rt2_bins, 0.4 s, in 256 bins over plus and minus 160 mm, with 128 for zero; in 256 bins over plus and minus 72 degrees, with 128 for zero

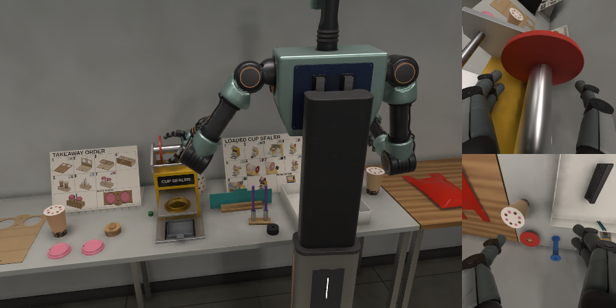R 449 -299 1020, 31 -12 -94, -17 97 -18, 107, tips 0 -63 145, 12 62 147, -12 62 147. L 413 580 1088, 20 83 -52, 80 16 57, 118, tips 0 69 146, 12 -67 146, -12 -66 147. Base. Camera -1125 311 1760, 91 -1 -42, -2 -100 -3

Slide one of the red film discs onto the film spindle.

0 128 128 128 128 128 128 37 128 128 128 128 128 128 128 128 128 128 128 128 128 128 128 66 128 119 128 128 135 128 128 135 128 128 128 128
